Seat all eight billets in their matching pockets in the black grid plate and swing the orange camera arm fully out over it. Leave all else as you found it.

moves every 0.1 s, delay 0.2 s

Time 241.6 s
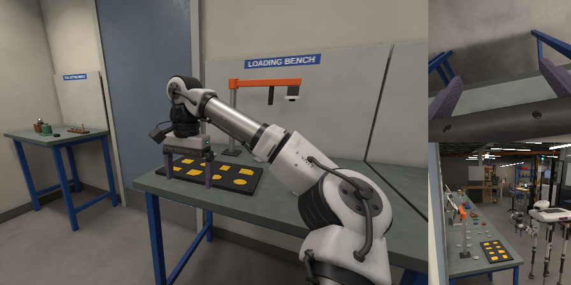C515 R480554356500600500409500542110e543537307 E525515

hold
E490510
E465534
E435563
E414584
E413585
E435563
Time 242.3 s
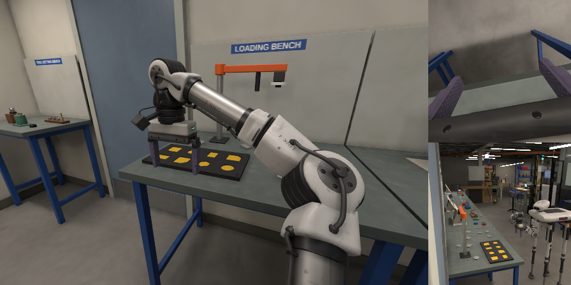C521 R466552354500600500405500533110e534535312 E518521

hold
hold
hold
hold
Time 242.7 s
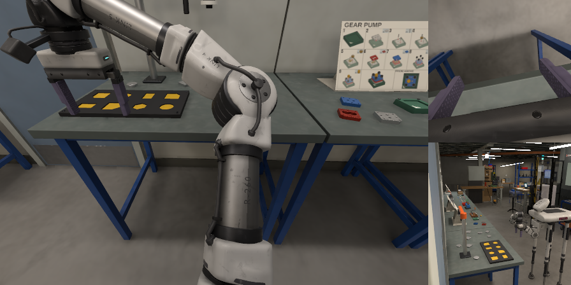C538 R430545342500600500400500503110e508528322 E501538

hold
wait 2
R500498500
R500495500e500495500
R500490500e500489500
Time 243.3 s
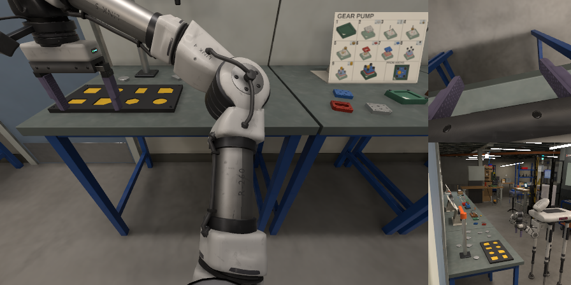C539 R428545341500600500400500501110e506528322 E500539

R500485500e501484500
R500480500e500481500
R500476500e499478500
R500472500e498475499
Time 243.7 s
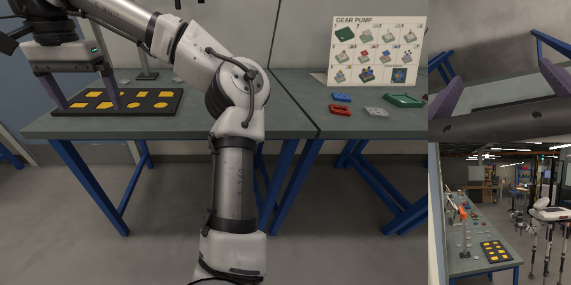C539 R428545341500600500400500501110e506529322 E500539

R500473500e498475499
R500476500e499477500
R500479500e500478500
R500479500e500478500
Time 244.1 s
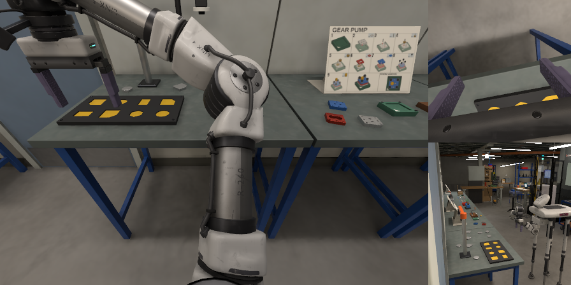C539 R428543341500600500400500501110e505528322 E500539

R500480500e500479500
R500480500e500480500
R500481500e500480500
R500480500e500480500
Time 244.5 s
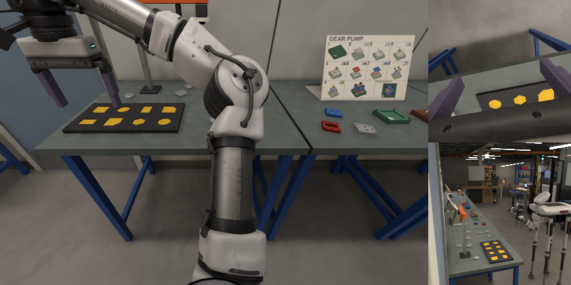C539 R428543341500600500400500501110e505528322 E500539

R500480500e500480501
R500479500e500479501
R500478500e500477500
R500477500e500477499
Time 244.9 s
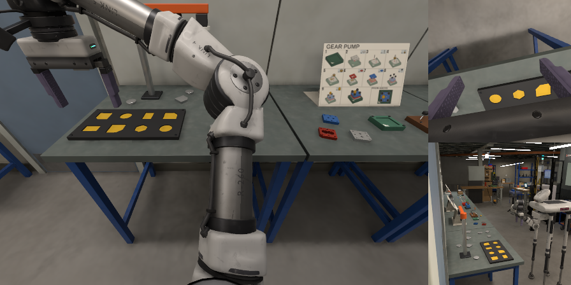C539 R428543341500600500400500501110e505528322 E500539

R500479500e500479500
R500480500e500479500
R500479500e500479500
R500479500e500479500
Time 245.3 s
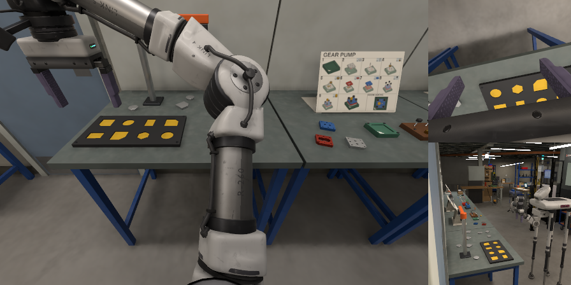C539 R428543341500600500400500501110e505528322 E500539

R500479500e500479500
R500480500e500479500
R500479500e500479500
R500479500e500479500
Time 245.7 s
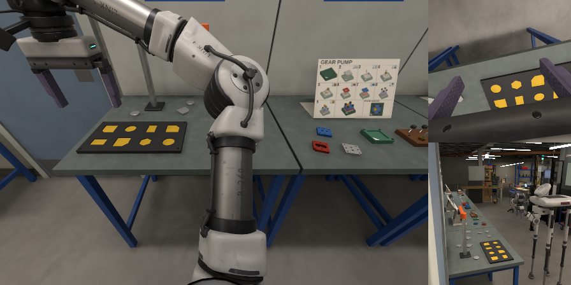C539 R428543341500600500400500501110e505528322 E500539

R500480500e500480501
R500484500e502481502
R500489500e502485502
R500495500
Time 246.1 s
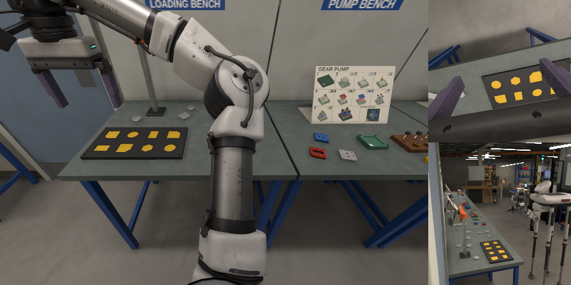C539 R428544341500600500400500501110e505528322 E500539

hold
hold
R500498500
hold
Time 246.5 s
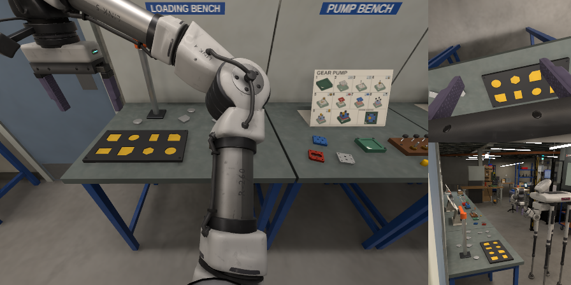C539 R428545341500600500400500502110e506528323 E500539

hold
R497493496500499505500
R492481489500498513500
R488465480499497522500
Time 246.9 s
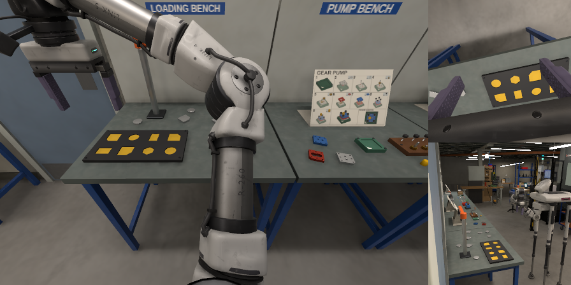C539 R428545341500600500400500501110e506528322 E500539

R485451473496496529500
R485441471492494532500
R488436471489492532500
R492434473486490530500
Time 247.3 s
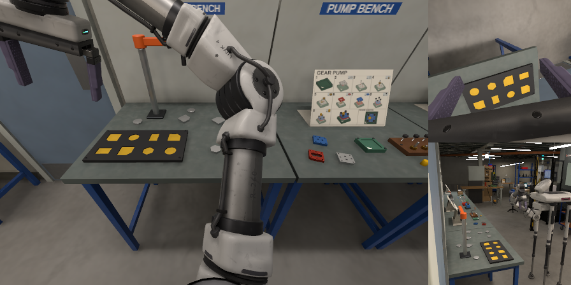C539 R423529332467594497406467497110e511529322 E500539

R496433476483488528500
R501434480480486526500
R505437484478485524500
R510440487476484521500
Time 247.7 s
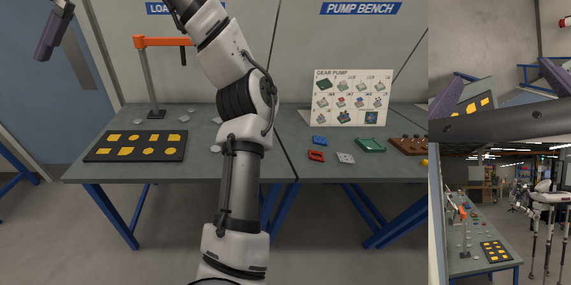C539 R420502322434570472428431496110e512532324 E500539

R514443490475482519500
R520446493475480517500
R525449495475479515500
R530453497476477513500
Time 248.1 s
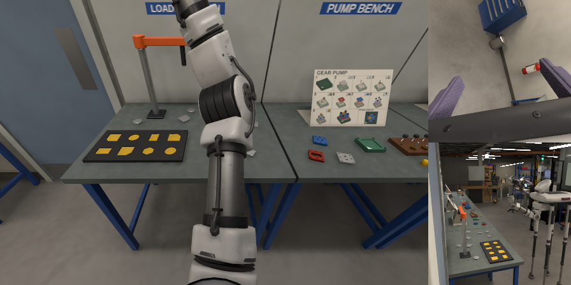C539 R424477317429534439451413508110e503536327 E500539

R534456498477475511500
R538460500479473510500
R541465501481471509500
R544471503483470508500
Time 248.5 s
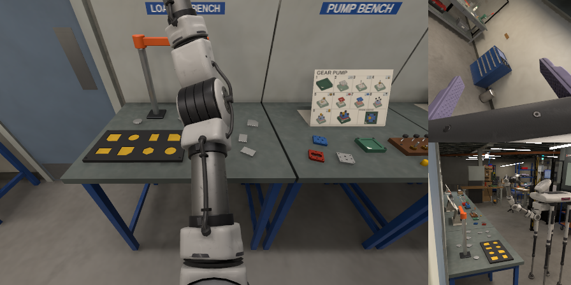C539 R437458315450498413462411524110e493537328 E500539

R545476506485468507500
R545482509488467506500
R545488511490466507500
R544493514493466508500
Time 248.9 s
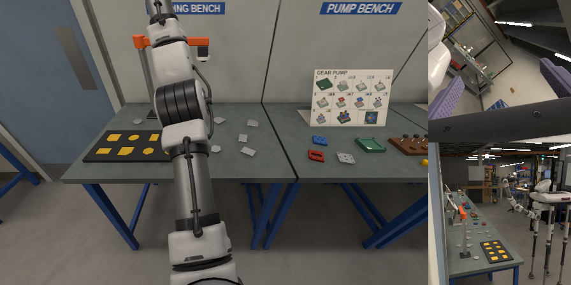C539 R455446317491473404461412528110e482537327 E500539

R542499517495465508500
R540505519497465509500
R538511522499465510500
R535517525501466511500e475507495
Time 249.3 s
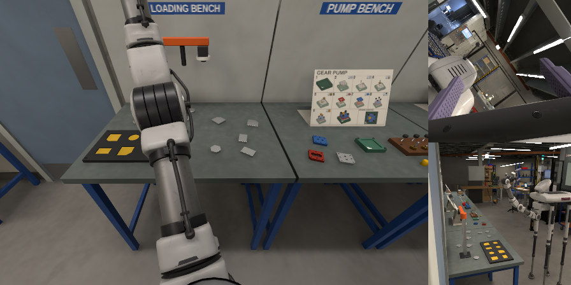C539 R473444322539466414459410517110e472537324 E500539

R532522527503467513500e476507493
R529528529505468514500e475508492
R525534531506468516500e473510491
R521539532507469518500
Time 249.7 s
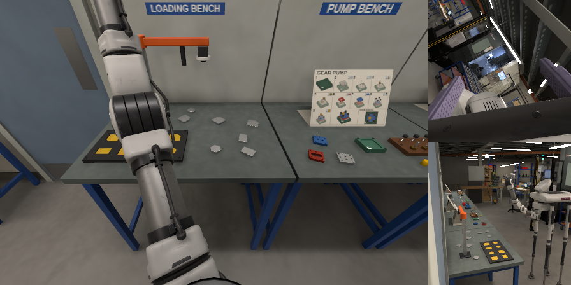C539 R488451332578477441471404499110e462540322 E500539

R517544532508471520500
R512550531508473521500
R507554530508474523500
R501558529508476525500
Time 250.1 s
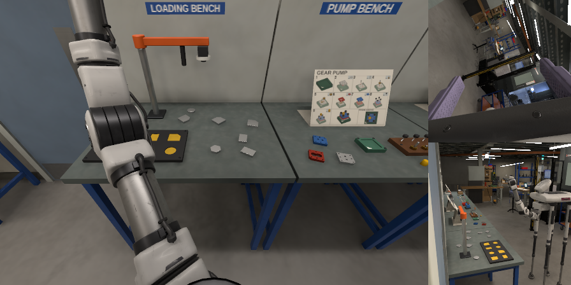C539 R498467345597504478500402482110e452544319 E500539

R496559526508478527500
R490562523506480529500
R484563520505481530500e472501474
R477564516503483531500e469495464
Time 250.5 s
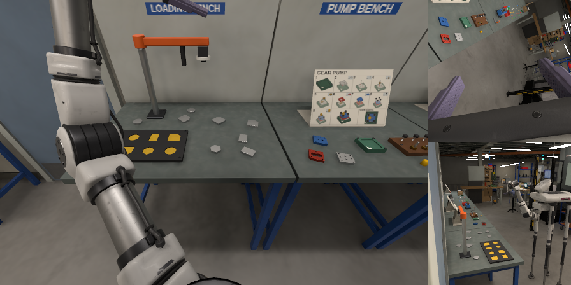C539 R498491356591539512541411478110e441549313 E500539

R471565512500485532500e473491464
R467565508497488531500e477488463
R463564505494490530500e482489467
R459562501492492529500e487489471
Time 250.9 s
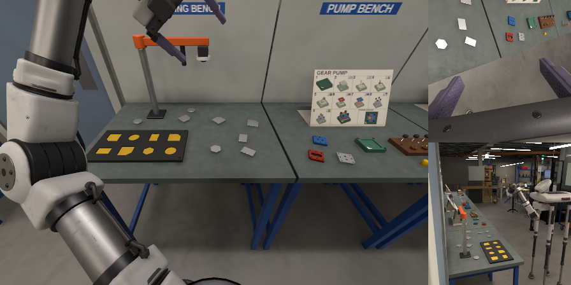C539 R489518363561573532579439490110e429549300 E500539

R458560497489494527500e491487474
R457558493485496524500e494491481
R457556489482498522500e497490484
R462549488482500518500e500489488
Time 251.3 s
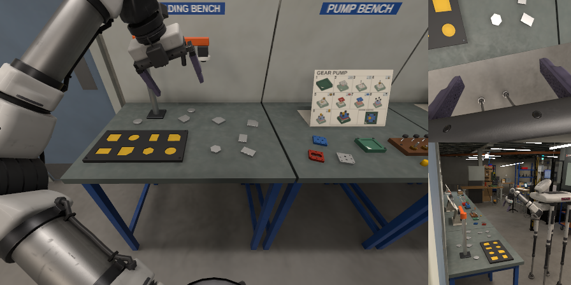C539 R473544363524594526597474504110e423545288 E500539

R470537489485501512500e501492494
R482521492490501507500
R493509497495500503500
hold
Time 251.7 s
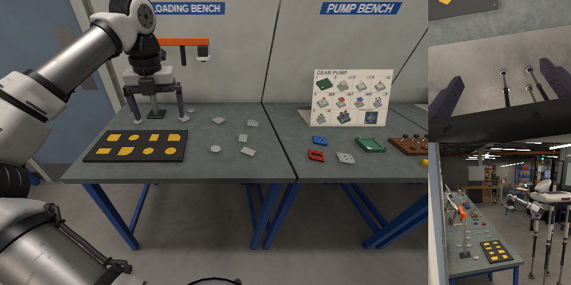C539 R459562359502600503600498507110e422541283 E500539

hold
hold
B502502500
R500500500 B508507500
B517513500
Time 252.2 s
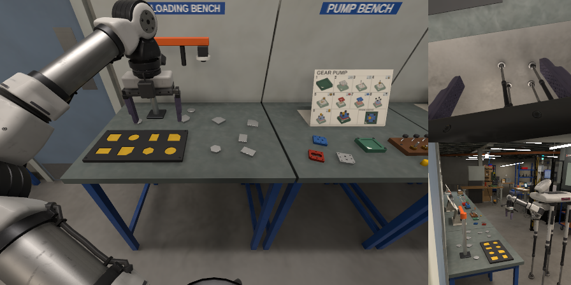C539 R458563358501600501600499508110e422541283 E500539

B525520501
B533526501
B539532501
B545537500
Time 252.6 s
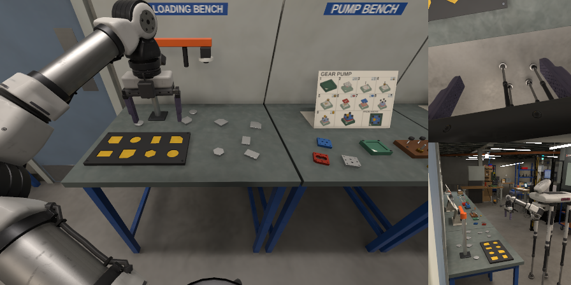C539 R458563358500600501600499508110e422541283 E500539

B549540501
B552542501
B553543501
B553543501
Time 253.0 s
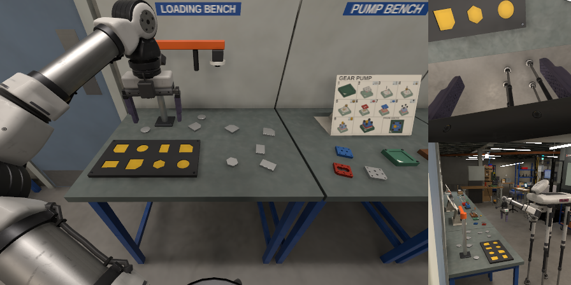C539 R458563358501600501600499508110e422541283 E500539

B552541501
B549539501
B544536501
B539532501
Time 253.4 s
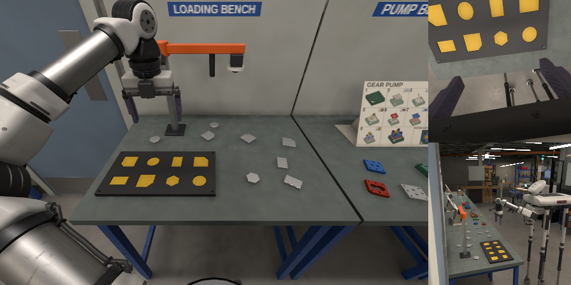C539 R458563358501600501600499508110e422541283 E500539

B532526501
B525520500
B517513500
B509507500
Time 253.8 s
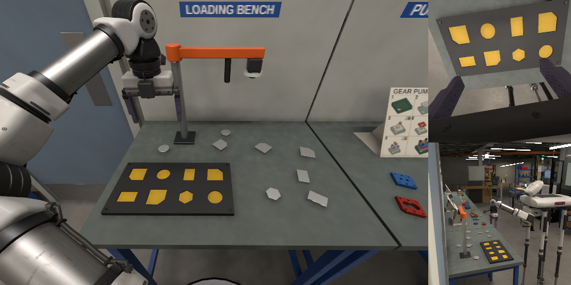C539 R458563358501600501600499508110e422541283 E500539

hold
hold
hold
hold
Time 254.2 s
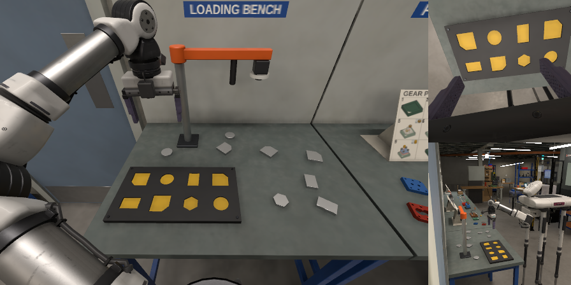C539 R458563358501600501600499508110e422541283 E500539

hold
hold
R513503503500501500468
R527508506501502500500
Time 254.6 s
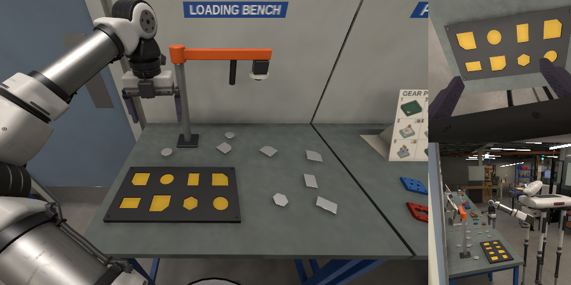C539 R458563358501600501600499508110e422541283 E500539

R541512510502503500500
R548514511502503500500
R551514512502503500500
R552515512502503500500
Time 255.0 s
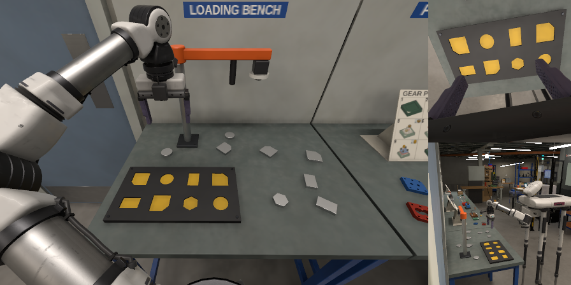C539 R467566360501600502600499505092e424541287 E500539

R553515512502504500500
R553516512502504500500
R552516512502504500500
R551517512502503500500
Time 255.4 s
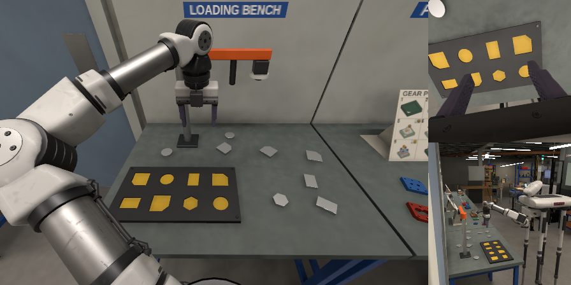C539 R489572365500600504600500500078e432541298 E500539

R552517512502503499500
R552517512502504499500
R551517512502504500500
R551518512502503500500
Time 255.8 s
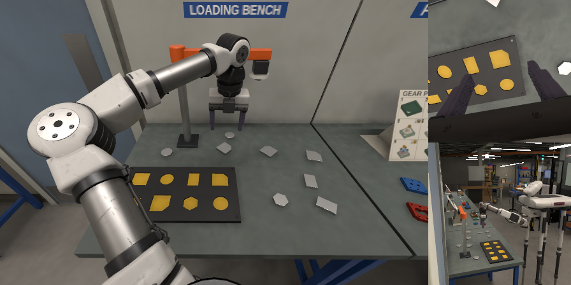C539 R511579370500600507600500496078e442541310 E500539

R551519512502503500500
R551519513503504499500
R551519512503504499500
R551519512502504499500
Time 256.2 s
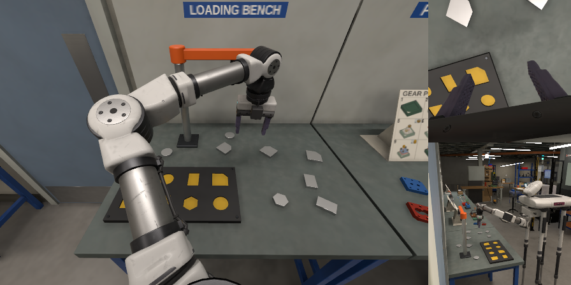C539 R532587375500600509600500491078e457543321 E500539

R551520512502503500500
R551521512502503500500
R550521512503504499500
R550521511502504499500
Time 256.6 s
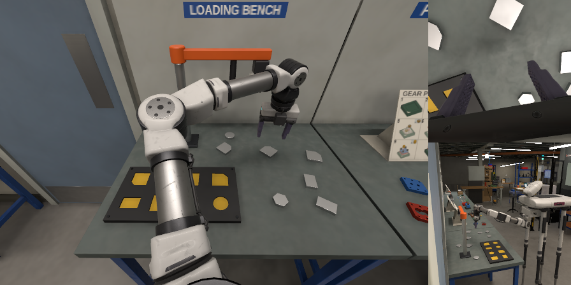C539 R553595379502599511599500486078e474546329 E500539

R550522512502503499500
R550522512502503500500
R550522512503504500500
R549522512503504499500
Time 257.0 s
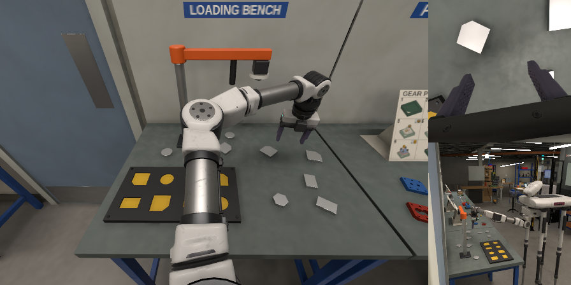C539 R574604384503599513598500481078e493552334 E500539

R549523512502503499500
R548522512502503499500
R540518509502503499500
R529513507
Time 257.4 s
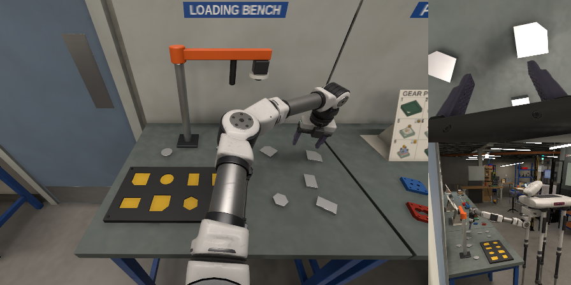C539 R594613389504599515597500476078e514559335 E500539

R514506505501501500500
R505502502
hold
hold
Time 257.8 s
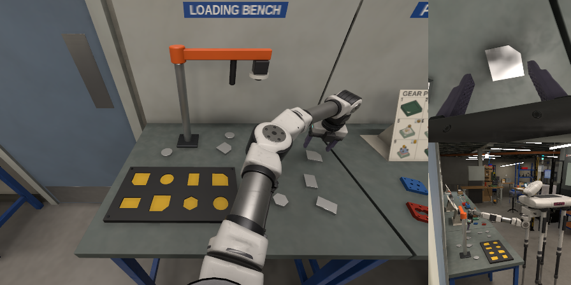C539 R607619391504599517596500473078e529565331 E500539

R504510501
R508521502501501499500
R507525501
R502520501
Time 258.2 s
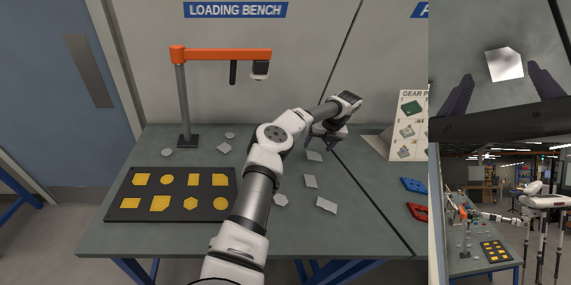C539 R608620392504598517596500473078e530565331 E500539

R500515500500500500500
R500513500
R500508500
R500503500
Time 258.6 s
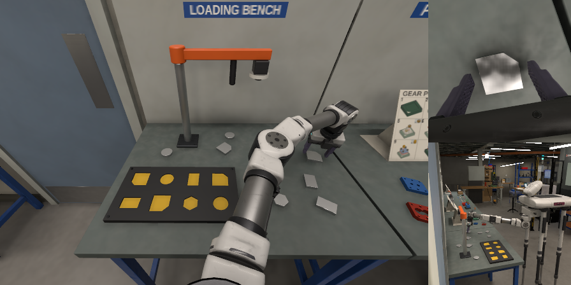C539 R609629392505598518596500473078e531570331 E500539

hold
R500500500500500500472
hold
hold
hold
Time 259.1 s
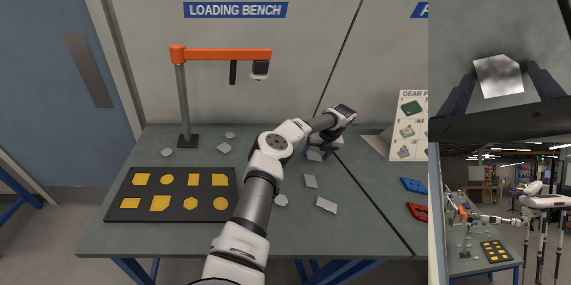C539 R609631392505598518596500473078e531571331 E500539

hold
hold
hold
hold
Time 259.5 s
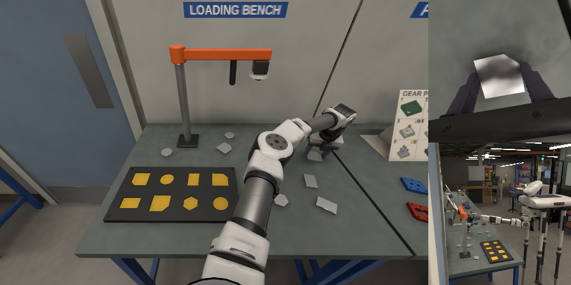C539 R609631392505598518596500473059e531571331 E500539

R500489500
R498477499
R488472495500499500500
R475476491500498500500
R461481488500497500500
R453486484499497500500
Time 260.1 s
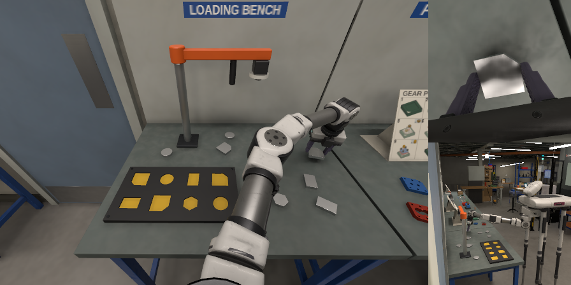C539 R608624391505598518596500473059e529567332 E500539

R449490482499496500500
R449492482499496501500e443491503
R448494482499496501500e444491499
R448496482500496500500
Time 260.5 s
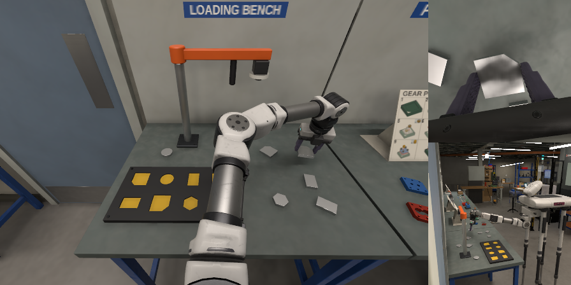C539 R590618385505598518597500477059e506559336 E500539

R448496482500496500500
R448498481499497501500
R448499481499497501500
R448500481499496500500
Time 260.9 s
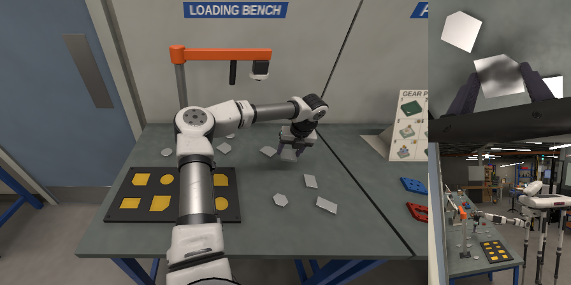C539 R569616378503598519598500483059e483555334 E500539

R448501482499496500500
R449502482500496500500
R449504482500496501500
R448505482500496501500
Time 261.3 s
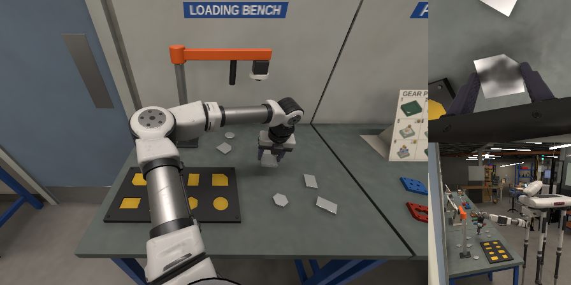C539 R548615370502598519599500488059e462552328 E500539

R448506482499496500500
R449506482499497500500e458505468
R450507481499497500500
R451508482500496501500
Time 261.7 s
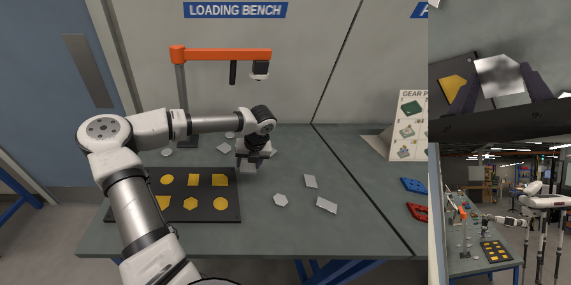C539 R527617363500598519600501493059e444551316 E500539

R460507485
R471505489500498500500
R485503494
R494501498
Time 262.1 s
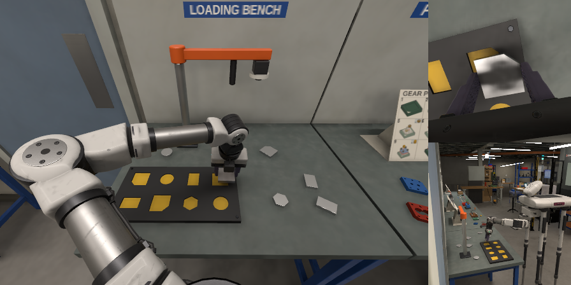C539 R507620356499598519600501498059e429553302 E500539

hold
hold
R501502508501500499500
R502506515502500497500
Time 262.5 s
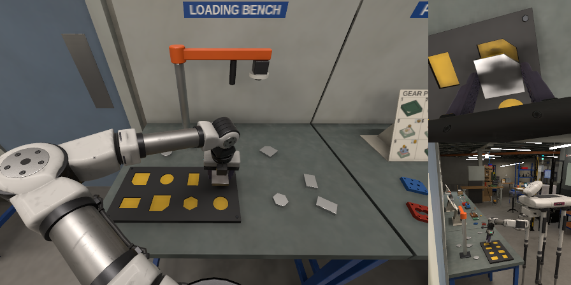C539 R503621355499598519600501498059e426553298 E500539

R502510514502500497500
R501511507502500497500
R501509502
R500507500
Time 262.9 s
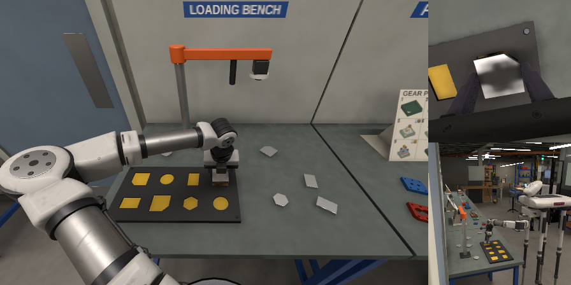C539 R504624359502598521600498498059e426556300 E500539

R499505499
R498503498
R498502499498500502500
R500502500496500504500
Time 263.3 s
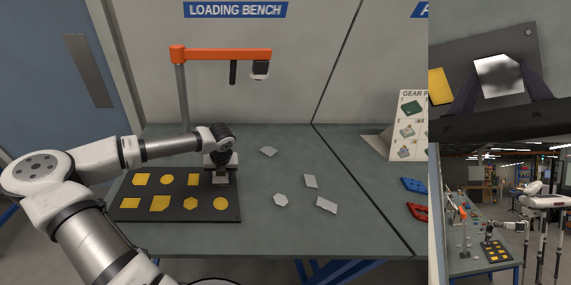C539 R504627360504597522600497499059e425558300 E500539

hold
hold
hold
R500501500500500500514
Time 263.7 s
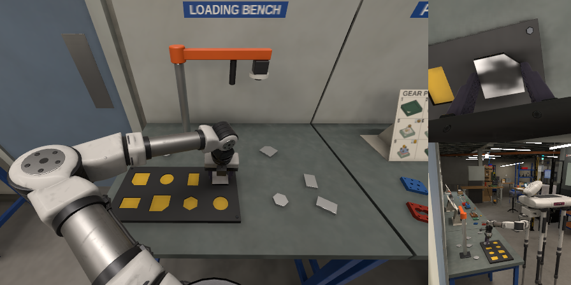C539 R504627359500598519600500499059e427557302 E500539

hold
hold
hold
hold
hold
